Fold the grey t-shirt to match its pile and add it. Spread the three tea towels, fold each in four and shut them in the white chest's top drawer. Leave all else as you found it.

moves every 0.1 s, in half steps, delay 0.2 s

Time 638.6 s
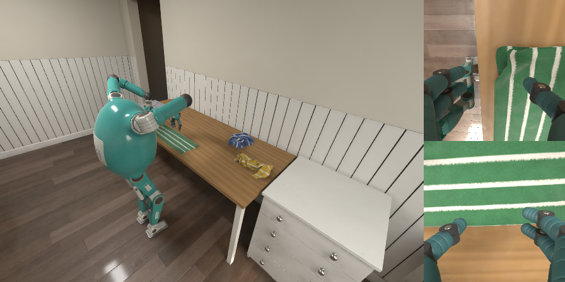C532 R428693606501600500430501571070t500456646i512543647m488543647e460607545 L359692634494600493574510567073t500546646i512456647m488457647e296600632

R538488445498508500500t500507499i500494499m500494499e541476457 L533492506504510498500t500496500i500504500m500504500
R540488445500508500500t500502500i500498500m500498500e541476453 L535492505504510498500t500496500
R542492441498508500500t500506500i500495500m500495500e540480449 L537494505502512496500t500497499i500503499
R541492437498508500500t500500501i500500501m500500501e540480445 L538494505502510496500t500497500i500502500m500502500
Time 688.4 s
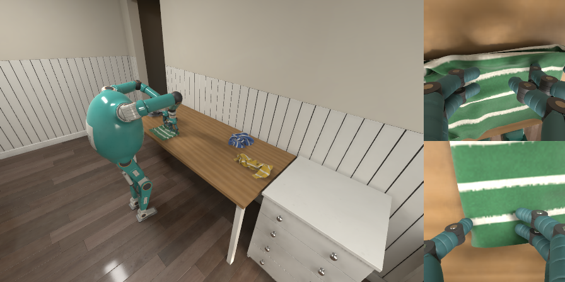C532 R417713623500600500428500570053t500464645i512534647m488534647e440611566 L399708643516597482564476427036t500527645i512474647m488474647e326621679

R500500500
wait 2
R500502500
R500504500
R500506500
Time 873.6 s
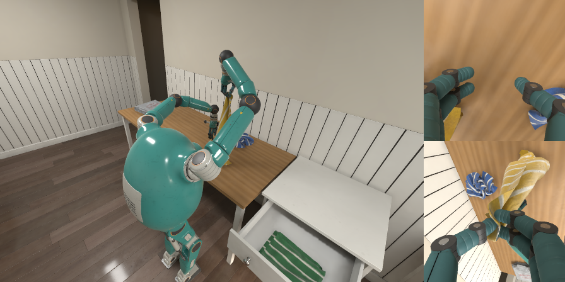C532 R531583517518589542423539450000t500494642i512508645m488507645e547571434 L512688566500600501536499593051t500535645i512467647m488467647e443608545

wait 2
L501500498
hold
L501502498
hold
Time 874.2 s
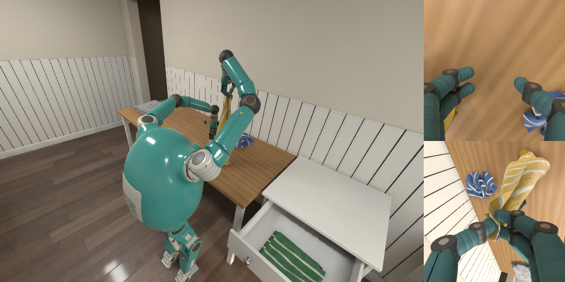C532 R531583517518589542423539450000t500494642i512508645m488507645e547571434 L512689566500600501533499594050t500534645i512467647m488467647e444608544

hold
hold
R506508492
R514518486498500499500
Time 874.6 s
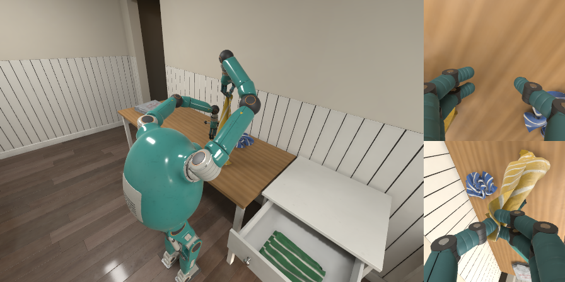C532 R531583517518589542423539450000t500494642i512508645m488507645e547571434 L512689566500600501533499594050t500534645i512467647m488467647e444608544

R521528476497500500500
R525536471496500502500e537514473
R530540468493500502500
R530540465
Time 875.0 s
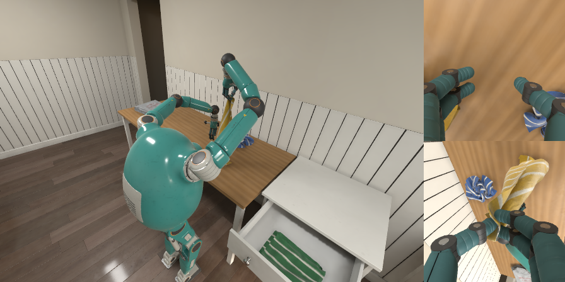C532 R535589512518590540423538449000t500494642i512508645m488507645e554573430 L512689566500600501533499594050t500534645i512467647m488467647e444608544

R530544465493502502500
R531542464495502503500
R531542464495502503500
R531542464495502503500
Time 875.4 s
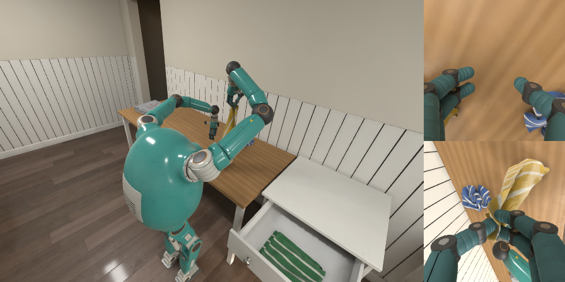C532 R541598505517592536422535449000t500494642i512508645m488507645e562579423 L512689566500600501533499594050t500534645i512467647m488467647e444608544

R528540464492502504500
R528540464492502504500
R530542462493502505500
R531542461495502503500e527520460
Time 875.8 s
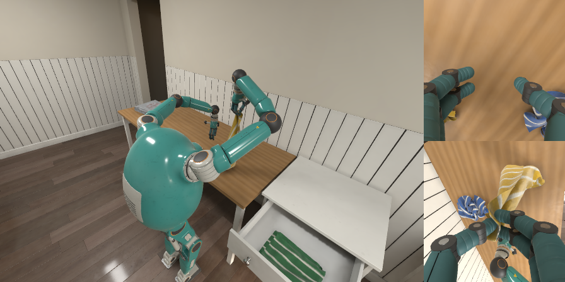C532 R547606497515593532420531448000t500494642i512508645m488507645e568583418 L512689566500600501533499594050t500534645i512467647m488467647e444608544

R530540462493502502500e524518460
R530542462493502502500e522520462
R530540462495502503500 L500500500
R530540462495504503500
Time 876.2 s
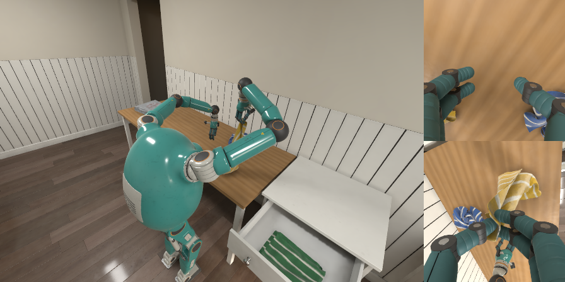C532 R554615489513595528419527448000t500494642i512508645m488507645e573588410 L512689566500600501533499594050t500534645i512467647m488467647e444608544

R530540462495504503500
R530540462495502503500
R530540462495502503500
R530540462495504503500
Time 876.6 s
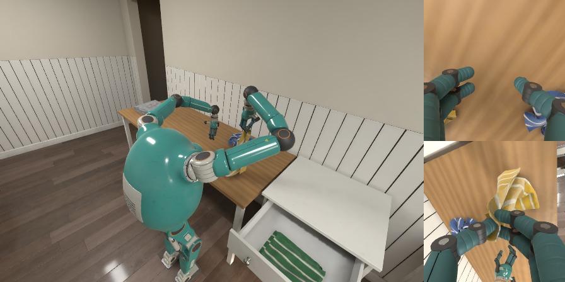C532 R561625480511596524417522449000t500494642i512508645m488507645e579594399 L512689566500600501533499594050t500534645i512467647m488467647e444608545

R527536465495502503500
R523532470496502502500
R517524475496502502500
R512518481
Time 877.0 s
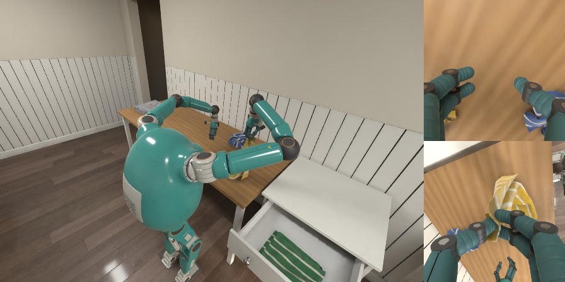C532 R567633472509597520415519450000t500494642i512508645m488507645e581598391 L513689566500600501533499594050t500534645i512467647m488467647e444608545

R506508492
hold
R500500500
hold
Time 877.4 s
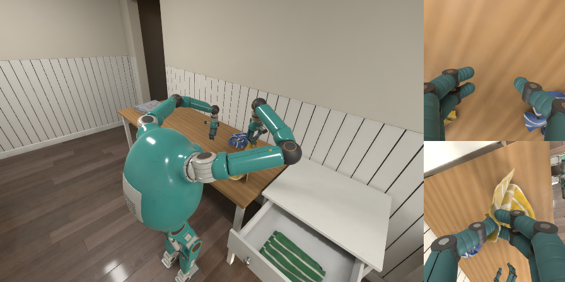C532 R569635470509598519415518450000t500494642i512508645m488507645e581599388 L512689566500600501533499594050t500534645i512467647m488467647e444608545

hold
E501501
E505516
E513544
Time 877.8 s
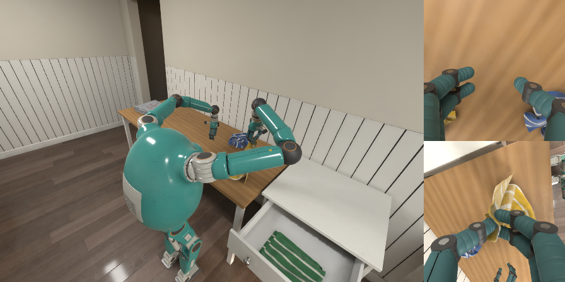C532 R569635470509598519415518450000t500494642i512508645m488507645e581600388 L512689566500600501533499594050t500534645i512467647m488467647e444608545

E521575
E526593
E526591
E519567
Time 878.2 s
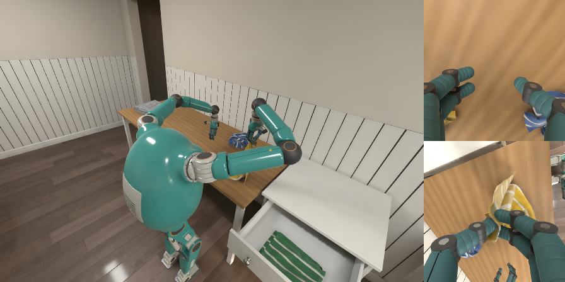C532 R569635470509598519415518450000t500494642i512508645m488507645e581600388 L512689566500600501533499594050t500534645i512467647m488467647e444608545

hold
hold
hold
hold
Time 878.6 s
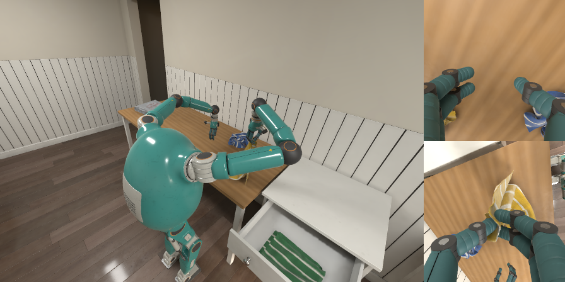C532 R569635470509598519415518450000t500494642i512508645m488507645e581599388 L512689566500600501533499594050t500534645i512467647m488467647e444608545

hold
hold
hold
hold
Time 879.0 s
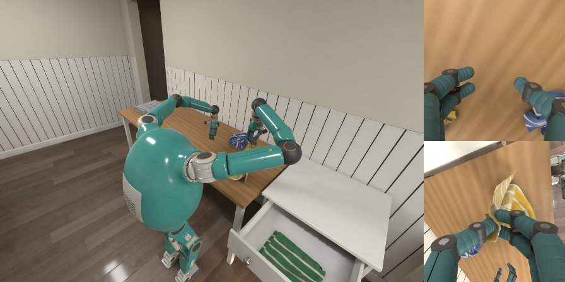C532 R569635470509598519415518450000t500494642i512508645m488507645e581599388 L512689566500600501533499594050t500534645i512467647m488467647e444608545

hold
hold
hold
hold
hold
